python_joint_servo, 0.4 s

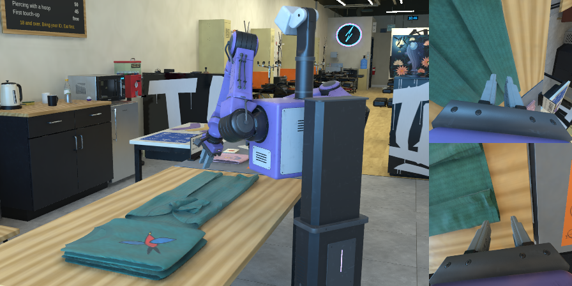R joints 107 29 64 94 79 86 -2, 515 -99 888, 0 0 -100, 61 -80 0, 44. L joints 162 -16 14 133 66 5 -131, 466 170 915, 50 7 -86, 86 12 50, 21. Torso joints 711. Base. Camera -1232 994 1346, 88 -45 -18, -46 -89 0
right.servo_j([1.864, 0.499, 1.123, 1.640, 1.383, 1.502, -0.044])
right.gripper.move(0.044)
left.servo_j([2.822, -0.279, 0.239, 2.316, 1.157, 0.079, -2.279])
left.gripper.move(0.021)
torso.move(0.711)
base.move(0.000, 0.000, 0.000)

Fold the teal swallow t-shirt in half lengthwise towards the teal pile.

right.servo_j([1.836, 0.385, 1.151, 1.552, 1.401, 1.501, -0.089])
left.servo_j([2.821, -0.265, 0.232, 2.323, 1.145, 0.089, -2.281])
base.move(0.000, 0.000, -0.051)
